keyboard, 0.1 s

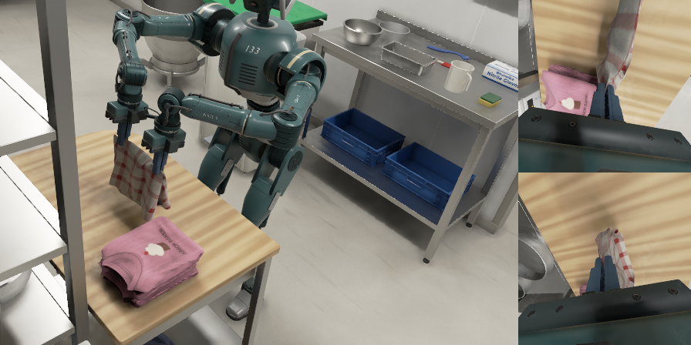R -280 880 1311, -12 98 -13, 71 18 68, 3. L -157 882 1191, -12 99 -11, 71 17 69, 3. Base. Camera 1892, 8 58 81, 99 -14 0

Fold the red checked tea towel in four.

R> d1 f6 x3 L> f6 x2
